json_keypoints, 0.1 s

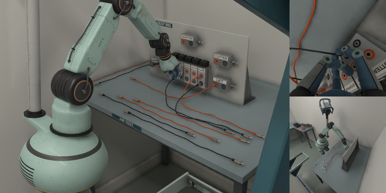R 596 70 64, 44 1 -90, 90 3 44, 13, tips 0 28 100, 7 -3 140, -7 -3 140. Base. Camera -644 -1115 778, 59 68 -43, 74 -67 -4
{"arm": {"points": [543.0, 68.7, 172.2, 580.8, 69.3, 57.1, 610.7, 70.2, 71.7], "thumb": [0.0, 28.0, 99.6], "index": [7.1, -3.0, 140.1], "middle": [-7.5, -3.3, 140.2]}, "base": [0.0, 0.0, 0.000]}

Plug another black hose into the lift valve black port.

{"arm": {"points": [536.9, 68.5, 173.1, 576.1, 69.2, 58.7, 603.5, 70.0, 72.1], "thumb": [0.0, 28.0, 100.6], "index": [-7.0, 4.2, 134.6], "middle": [4.5, -1.1, 135.6]}, "base": [-0.2, 0.0, 0.000]}
